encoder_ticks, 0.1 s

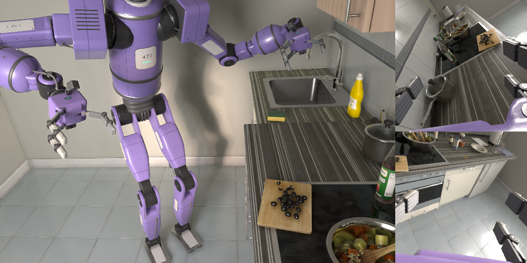R joints -42 86 33 144 -9 -29 -95, 454 -322 277, 89 19 -42, 24 -97 8, 128. L joints -4 43 64 96 116 -85 99, 366 558 305, 79 -54 -30, -62 -72 -32, 128. Torso joints 467. Camera 1236 -402 670, -78 40 -48, 49 87 -8
1570,3022,2419,3684,1950,1718,971,128,2004,2533,2781,3138,3362,1078,3171,128,467

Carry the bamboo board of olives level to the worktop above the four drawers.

1570,3021,2420,3685,1950,1718,970,128,2003,2533,2781,3138,3363,1078,3171,128,467
